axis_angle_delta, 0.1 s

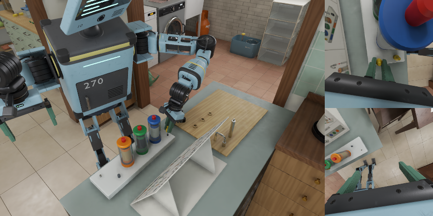R 391 -331 1183, 0 0 -100, 0 -100 0, 110. L 394 176 899, -2 -29 -96, -100 8 0, 16. Base. Camera 1023 -263 1650, -65 42 -63, 56 83 -2

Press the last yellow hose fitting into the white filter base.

right position: 0.0 0.0 0.0
left position: 0.0 0.0 -0.3; rotation: -0.93 -0.36 0.02 0.2; gripper: 0.7
base: 0.0 0.0 0.0
